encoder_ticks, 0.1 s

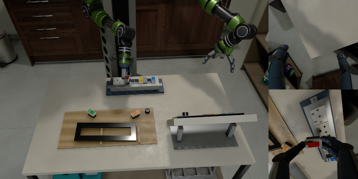R joints -2 -18 115 -31 -65 -125, 423 -261 921, 11 1 -99, -69 72 -7, 40, tips 0 -28 145, 12 29 146, -12 29 146. L joints -1 48 33 22 -114 35, 657 171 958, 0 0 -100, -86 -51 0, 126, tips 0 75 145, 12 -74 147, -12 -74 147. Torso joints 757. Base. Camera 1206 -717 1762, -59 37 -72, 55 83 -2
2027,1848,3360,1694,1304,620,40,0,-28,145,12,29,146,-12,29,146,2034,2594,2419,2296,747,2444,126,0,75,145,12,-74,147,-12,-74,147,757,0,0,2048

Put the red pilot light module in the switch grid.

1971,1850,3356,1754,1286,496,25,0,-6,137,12,10,140,-12,9,141,2034,2593,2420,2296,747,2444,126,0,75,145,12,-74,147,-12,-74,147,757,0,0,2048
